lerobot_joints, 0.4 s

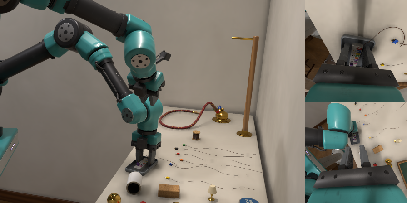R joints -4 25 92 14 49 -61, 647 -228 288, 24 52 -82, 82 -56 -11, 21. L joints -29 64 82 -23 46 104, 662 -95 21, -1 -2 -100, 84 -54 0, 35. Camera 492 -1275 575, 15 95 -27, 99 -14 5
{"right_j1.pos": -3.9, "right_j2.pos": 25.3, "right_j3.pos": 91.5, "right_j4.pos": 14.4, "right_j5.pos": 49.0, "right_j6.pos": -60.6, "right_grip.pos": 22, "left_j1.pos": -29.0, "left_j2.pos": 64.1, "left_j3.pos": 82.3, "left_j4.pos": -22.6, "left_j5.pos": 46.0, "left_j6.pos": 104.3, "left_grip.pos": 38}

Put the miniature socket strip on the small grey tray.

{"right_j1.pos": -3.9, "right_j2.pos": 25.3, "right_j3.pos": 91.5, "right_j4.pos": 14.4, "right_j5.pos": 49.0, "right_j6.pos": -60.6, "right_grip.pos": 22, "left_j1.pos": -30.4, "left_j2.pos": 60.1, "left_j3.pos": 81.4, "left_j4.pos": -20.6, "left_j5.pos": 50.8, "left_j6.pos": 103.0, "left_grip.pos": 38}
